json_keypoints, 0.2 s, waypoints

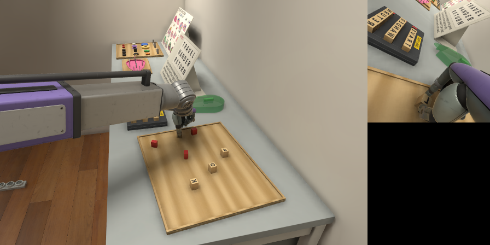R 757 188 856, 0 0 -100, 62 78 0, 1, tips 15 33 121, 15 64 122, 6 34 83, -8 31 76, -17 31 67. Base. Camera 329 -473 1385, 47 70 -53, 83 -55 1
{"arm": {"points": [757.2, 187.5, 976.1, 750.4, 179.5, 856.1, 763.4, 195.9, 856.1], "thumb": [15.3, 33.4, 121.4], "index": [15.5, 64.1, 122.5], "middle": [6.4, 34.4, 83.5], "ring": [-8.4, 30.6, 75.5], "little": [-17.3, 31.1, 66.7]}, "base": [0.0, 0.0, 0.000]}

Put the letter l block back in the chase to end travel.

{"arm": {"points": [757.4, 187.2, 986.1, 750.5, 179.9, 866.1, 763.3, 195.5, 866.1], "thumb": [16.2, 40.0, 119.3], "index": [16.3, 57.7, 121.6], "middle": [6.5, 32.5, 79.5], "ring": [-8.4, 29.6, 71.6], "little": [-16.3, 30.1, 62.8]}, "base": [-0.4, -0.2, 0.000]}
